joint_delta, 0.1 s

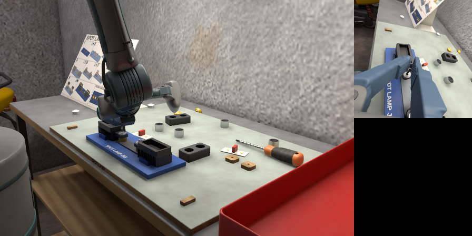R joints 46 33 133 65 63 10, 401 -95 93, 41 74 -53, 90 -43 8, 7. Torso joints 133. Base. Camera -69 -811 362, 65 70 -30, 73 -68 0

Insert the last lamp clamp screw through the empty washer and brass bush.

R501504500501498497498 B500500500
